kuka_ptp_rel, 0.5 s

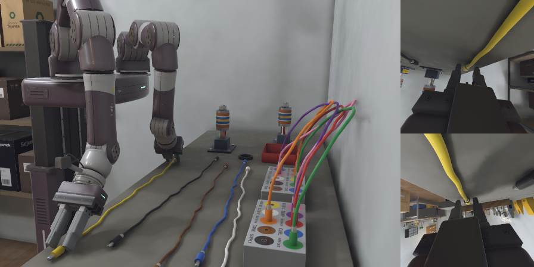R joints 43 38 84 59 -134 50 1, 238 -527 903, -1 -76 -65, 100 -1 0, 27. L joints -48 78 6 108 -42 39 10, 238 130 903, -10 73 -67, -99 -13 0, 30. Torso joints 886. Base. Camera 678 -1088 1257, -26 94 -20, 96 27 0

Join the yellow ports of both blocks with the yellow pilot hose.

R: PTP_REL {A1 0.55, A2 1.72, A3 -0.62, A4 -1.39, A5 -0.28, A6 -0.23, A7 -0.36}
L: PTP_REL {A1 0.45, A2 0.71, A3 0.39, A4 -0.45, A5 -1.04, A6 -0.36, A7 0.76}
